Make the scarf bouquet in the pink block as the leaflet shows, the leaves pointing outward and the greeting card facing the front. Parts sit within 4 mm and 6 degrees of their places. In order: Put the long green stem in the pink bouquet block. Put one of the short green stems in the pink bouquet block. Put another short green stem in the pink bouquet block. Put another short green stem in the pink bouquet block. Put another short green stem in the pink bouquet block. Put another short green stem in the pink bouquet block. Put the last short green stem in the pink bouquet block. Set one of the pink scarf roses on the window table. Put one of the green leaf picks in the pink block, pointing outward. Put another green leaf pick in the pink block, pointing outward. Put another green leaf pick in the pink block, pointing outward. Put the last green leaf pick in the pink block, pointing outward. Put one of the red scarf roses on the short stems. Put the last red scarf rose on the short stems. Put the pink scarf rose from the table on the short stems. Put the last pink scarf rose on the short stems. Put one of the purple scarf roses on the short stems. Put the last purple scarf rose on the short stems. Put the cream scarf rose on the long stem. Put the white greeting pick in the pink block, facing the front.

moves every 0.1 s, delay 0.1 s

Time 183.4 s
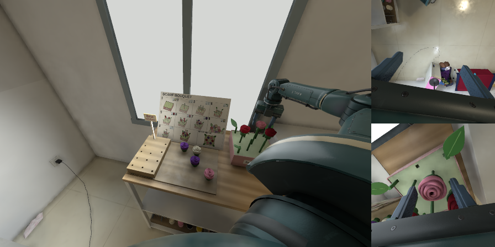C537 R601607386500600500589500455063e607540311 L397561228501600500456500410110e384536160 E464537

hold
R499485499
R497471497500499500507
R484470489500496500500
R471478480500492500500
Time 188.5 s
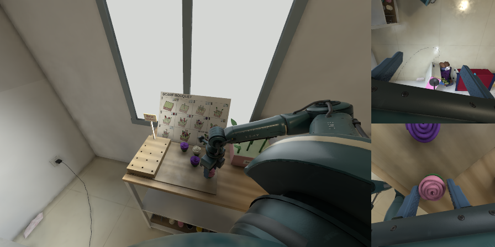C537 R530631335500600500570500571052e600548320 L397561228501600500456500410110e384537160 E464537

R521457512500514500500
R526460514500516500500
R529462516500516500500
R530464517499516500500
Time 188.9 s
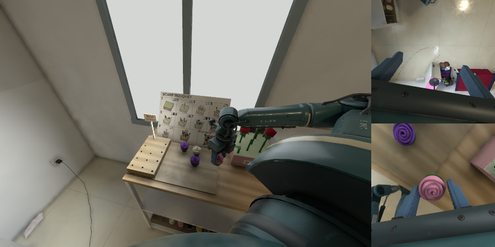C537 R540612341500600501584500554052e609540310 L397561228501600500456500410110e384537160 E464537

R532467518499516500500
R535470519500516500500
R538474520500516500500
R541480522500516499500
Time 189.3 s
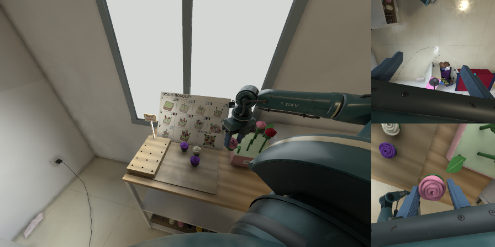C537 R555598349499600500595501532052e614535300 L397561228501600500456500410110e384537160 E464537

R542487523500516499500e506499488
R542494523500515500500
R539501521500511500500
R533507518501506499500
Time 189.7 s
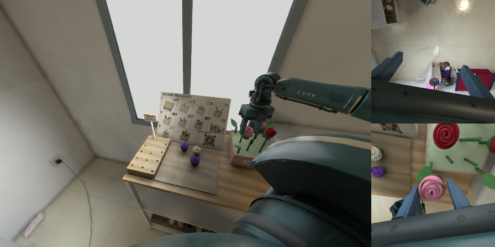C537 R573593359499600500600501509052e616534297 L397561228501600500456500410110e384537160 E464537

R519513511501503499500
R508516505
R502511501
hold
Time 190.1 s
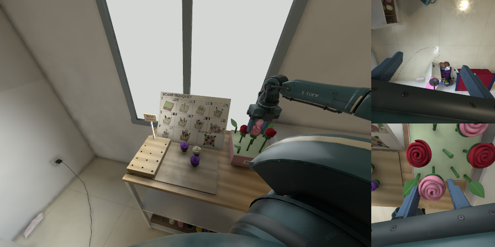C537 R581599363500600500600500505052e616534297 L397561228501600500456500410110e384537160 E464537

hold
hold
R499503500
R499506500
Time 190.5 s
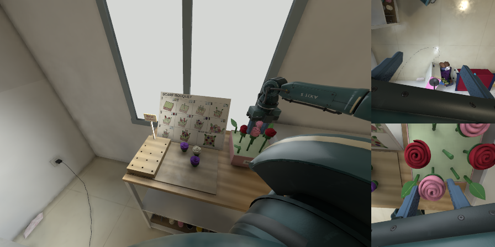C537 R581599363500600500600500505052e615534297 L397561228501600500456500410110e384537160 E464537

R499508500
R500510500
R500511500
R500511500
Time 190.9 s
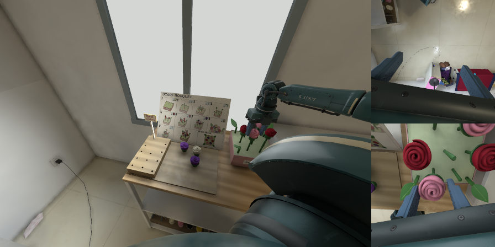C537 R580603363500600500600500505052e615534298 L397561228501600500456500410110e384537160 E464537

R500510499
R500508500
R500504500
hold
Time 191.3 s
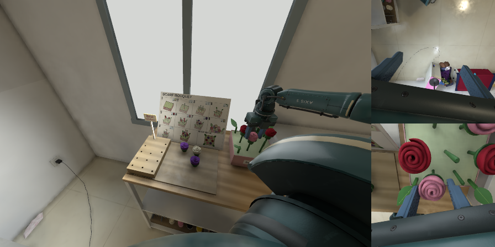C537 R580607363500600500600500505052e615534298 L397561228501600500456500410110e384537160 E464537

hold
hold
R500501500500500500511
hold
hold
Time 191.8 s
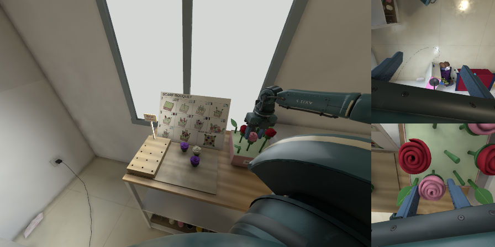C537 R580607363500600500600500505062e615534298 L397561228501600500456500410110e384537160 E464537

hold
R500500500
hold
hold
R500485500
